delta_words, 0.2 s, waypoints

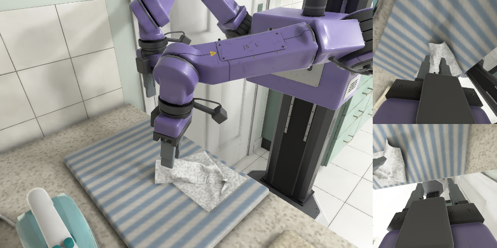R -83 302 599, 0 100 0, -67 0 74, 62. L -47 369 427, -14 99 2, 33 3 94, 26. Camera 459, -2 55 84, 100 3 0

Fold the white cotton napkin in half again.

R right 0 L left 25 down 4 away 4 tipaway 2 ccw 22 tipleft 2
